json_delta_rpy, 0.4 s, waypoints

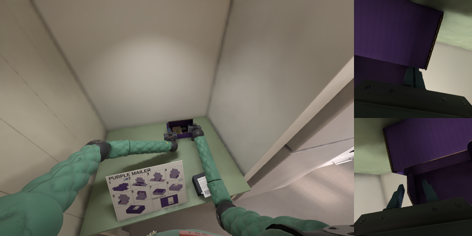R 924 -209 117, 91 6 -42, -4 100 5, 46. L 900 7 104, 99 10 -12, -10 99 -1, 2. Base. Head -5 41. Camera 149 -7 914, 74 -6 -67, -8 -100 0

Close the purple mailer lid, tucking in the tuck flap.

{"right": {"position": {"x": -37.3, "y": -5.4, "z": 19.4}, "rotation": {"roll": -1.0, "pitch": 0.7, "yaw": 0.5}}, "left": {"position": {"x": -0.2, "y": 0.2, "z": -0.8}, "rotation": {"roll": -0.2, "pitch": 0.2, "yaw": 0.0}, "grip": 0.00}, "base": {"forward": -0.1, "left": 0.0, "turn_left": 0.0}}
